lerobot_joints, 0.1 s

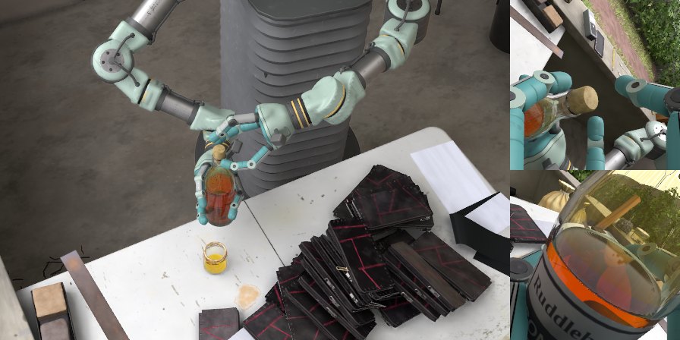R joints 42 55 -80 109 111 93 -8, 583 -374 129, 95 -32 0, -32 -95 0, 58, tips 0 -39 153, 29 20 147, -30 20 148. L joints 88 -13 -94 48 -39 40 -80, 546 -346 291, -4 -94 -33, -4 -33 94, 49, tips 0 30 146, 30 -16 147, -29 -16 147. Torso joints 326. Camera 1498 -612 1491, -58 21 -79, 30 95 3
{"right_j1.pos": 41.7, "right_j2.pos": 55.4, "right_j3.pos": -80.3, "right_j4.pos": 109.4, "right_j5.pos": 111.3, "right_j6.pos": 92.7, "right_j7.pos": -8.2, "right_grip.pos": 41, "right_thumb_x.pos": 0.0, "right_thumb_y.pos": -39.2, "right_thumb_z.pos": 153.2, "right_index_x.pos": 29.3, "right_index_y.pos": 20.3, "right_index_z.pos": 147.2, "right_middle_x.pos": -30.2, "right_middle_y.pos": 20.1, "right_middle_z.pos": 147.7, "left_j1.pos": 87.6, "left_j2.pos": -12.8, "left_j3.pos": -94.0, "left_j4.pos": 48.2, "left_j5.pos": -38.8, "left_j6.pos": 39.7, "left_j7.pos": -79.8, "left_grip.pos": 35, "left_thumb_x.pos": 0.0, "left_thumb_y.pos": 30.1, "left_thumb_z.pos": 146.3, "left_index_x.pos": 30.0, "left_index_y.pos": -16.2, "left_index_z.pos": 146.5, "left_middle_x.pos": -29.4, "left_middle_y.pos": -16.3, "left_middle_z.pos": 147.1, "t1.pos": 326.0}

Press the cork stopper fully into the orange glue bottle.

{"right_j1.pos": 41.9, "right_j2.pos": 55.6, "right_j3.pos": -80.2, "right_j4.pos": 109.9, "right_j5.pos": 112.0, "right_j6.pos": 92.6, "right_j7.pos": -8.5, "right_grip.pos": 30, "right_thumb_x.pos": 0.0, "right_thumb_y.pos": -19.9, "right_thumb_z.pos": 151.0, "right_index_x.pos": 21.7, "right_index_y.pos": 9.5, "right_index_z.pos": 146.1, "right_middle_x.pos": -21.3, "right_middle_y.pos": 9.1, "right_middle_z.pos": 146.3, "left_j1.pos": 87.5, "left_j2.pos": -12.7, "left_j3.pos": -94.0, "left_j4.pos": 48.3, "left_j5.pos": -38.8, "left_j6.pos": 39.6, "left_j7.pos": -79.8, "left_grip.pos": 40, "left_thumb_x.pos": 0.0, "left_thumb_y.pos": 35.2, "left_thumb_z.pos": 146.2, "left_index_x.pos": 31.4, "left_index_y.pos": -18.0, "left_index_z.pos": 146.4, "left_middle_x.pos": -31.8, "left_middle_y.pos": -18.0, "left_middle_z.pos": 146.9, "t1.pos": 326.1}
